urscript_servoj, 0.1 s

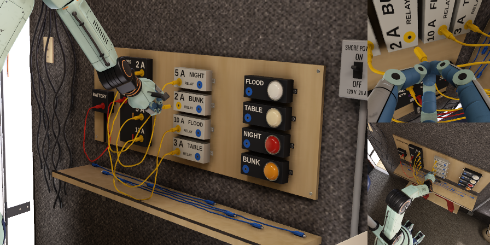R joints -3 14 122 134 33 62, 573 129 304, 77 44 -46, -61 30 -74, 0, tips 0 -3 147, 5 4 148, -5 4 148. Torso joints 246. Base. Camera -320 -1475 583, 52 84 -18, 85 -52 2
servoj([-0.0492, 0.2380, 2.1228, 2.3338, 0.5780, 1.0816])
rq_move(255)
set_thumb([0.000, -0.003, 0.147])
set_index([0.005, 0.004, 0.148])
set_middle([-0.005, 0.004, 0.148])
set_torso([0.246])
set_base([0.000, 0.000, 0.0000])

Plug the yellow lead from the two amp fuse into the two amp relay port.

rq_move(127)
set_thumb([0.000, 0.038, 0.108])
set_index([-0.040, -0.023, 0.086])
set_middle([0.040, -0.024, 0.086])
set_base([0.000, 0.000, 0.0001])
